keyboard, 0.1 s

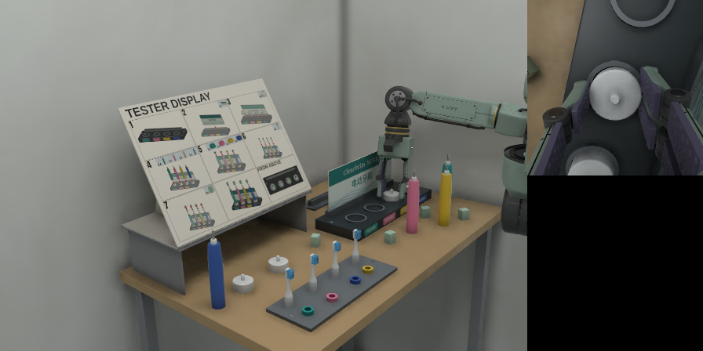R 323 537 1445, -10 98 -18, -89 0 46, 42. Base. Camera 1442, -1 31 95, 100 4 0

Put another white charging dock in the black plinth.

> z18
